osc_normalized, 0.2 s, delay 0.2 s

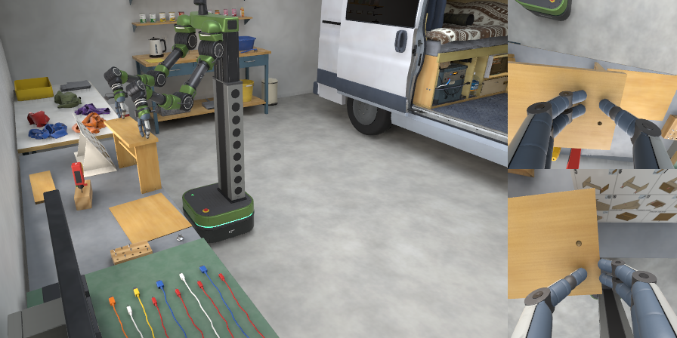R 641 180 313, 1 3 -100, 10 -99 -2, 16, tips 0 -16 144, 12 16 147, -12 17 147. L 605 562 314, 1 1 -100, -10 100 1, 18, tips 0 18 145, 12 -17 146, -12 -17 146. Base. Camera 1046 2539 1045, -43 -79 -43, -88 48 -1

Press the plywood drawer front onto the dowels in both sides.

[-0.003, -0.001, -0.006, 0.000, 0.000, 0.000, 0.67, 0.000, -0.014, 0.007, 0.000, 0.000, 0.000, 0.000, 0.000, 0.000, 0.000, 0.001, -0.004, 0.000, 0.000, 0.000, 0.71, 0.000, 0.000, 0.000, 0.000, 0.000, 0.000, 0.000, -0.006, 0.001, 0.000, 0.000, 0.000]
